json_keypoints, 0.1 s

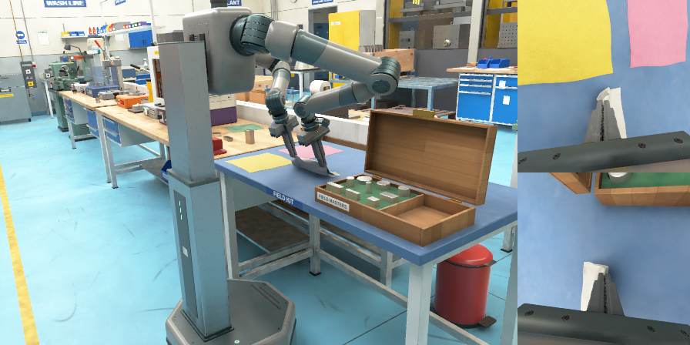R 376 -197 68, 33 0 -94, -94 0 -33, 2. L 379 10 69, 33 0 -94, 94 0 33, 3. Base. Camera -724 -1501 566, 50 82 -30, 85 -53 -5
{"right": {"points": [336.5, -196.8, 181.4, 386.9, -196.5, 71.9, 365.7, -196.6, 64.4]}, "left": {"points": [339.4, 9.6, 182.3, 389.6, 9.7, 72.7, 368.1, 9.6, 65.2]}, "base": [0.0, 0.0, 0.000]}

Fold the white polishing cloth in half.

{"right": {"points": [308.7, -196.5, 164.3, 367.2, -196.5, 59.0, 348.7, -196.6, 50.7]}, "left": {"points": [311.5, 10.0, 164.4, 371.6, 9.7, 59.9, 349.4, 9.6, 49.9]}, "base": [0.0, 0.1, 0.000]}
